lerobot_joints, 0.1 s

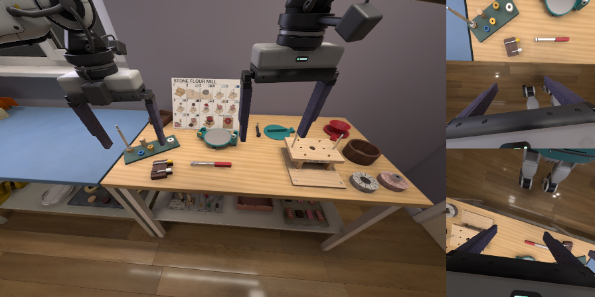R joints 128 35 -101 98 -58 97 -118, 415 -148 318, 0 0 -100, 0 100 0, 128. L joints 118 38 -100 90 -68 97 -128, 477 192 270, 0 0 -100, 0 -100 0, 128. Torso joints 324. Base. Camera 153 -8 519, 74 -7 -67, -10 -100 0
{"right_j1.pos": 128.5, "right_j2.pos": 34.8, "right_j3.pos": -101.4, "right_j4.pos": 98.0, "right_j5.pos": -57.5, "right_j6.pos": 96.9, "right_j7.pos": -118.0, "right_grip.pos": 100, "left_j1.pos": 117.9, "left_j2.pos": 37.6, "left_j3.pos": -100.3, "left_j4.pos": 90.3, "left_j5.pos": -68.1, "left_j6.pos": 96.9, "left_j7.pos": -128.0, "left_grip.pos": 100, "t1.pos": 323.6, "forward.pos": 0.0, "left.pos": 0.0, "turn_left.pos": 0.0}

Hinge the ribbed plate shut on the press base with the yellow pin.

{"right_j1.pos": 128.5, "right_j2.pos": 34.8, "right_j3.pos": -101.4, "right_j4.pos": 98.0, "right_j5.pos": -57.5, "right_j6.pos": 96.9, "right_j7.pos": -118.0, "right_grip.pos": 100, "left_j1.pos": 117.9, "left_j2.pos": 37.6, "left_j3.pos": -100.3, "left_j4.pos": 90.3, "left_j5.pos": -68.1, "left_j6.pos": 96.9, "left_j7.pos": -128.0, "left_grip.pos": 100, "t1.pos": 323.6, "forward.pos": 0.0, "left.pos": 0.0, "turn_left.pos": 0.0}
